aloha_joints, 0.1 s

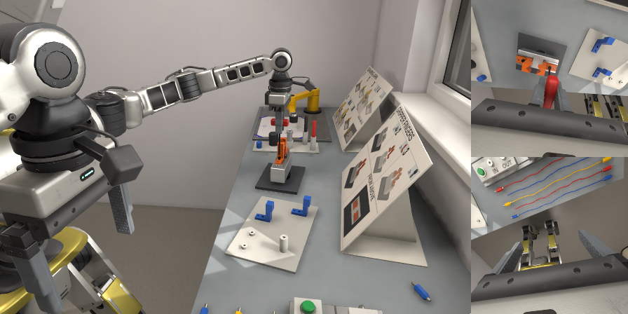R joints 120 47 -84 118 -58 104 -103, 320 -159 328, 0 0 -100, 0 -100 0, 110. L joints 83 80 -67 70 83 -104 -12, 391 586 206, 0 0 -100, -1 -100 0, 17. Torso joints 355. Base. Camera 564 -375 577, -29 85 -43, 95 30 -4
[1.445, 1.393, -1.176, 1.215, 1.451, -1.818, -0.210, 0.16, 2.091, 0.816, -1.466, 2.064, -1.014, 1.808, -1.805, 1.00, 0.355, 0.000, 0.000, 0.000]

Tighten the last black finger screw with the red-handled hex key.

[1.440, 1.396, -1.186, 1.217, 1.457, -1.805, 0.262, 0.00, 2.085, 0.819, -1.469, 2.072, -1.020, 1.802, -1.804, 1.00, 0.358, 0.000, 0.000, 0.000]
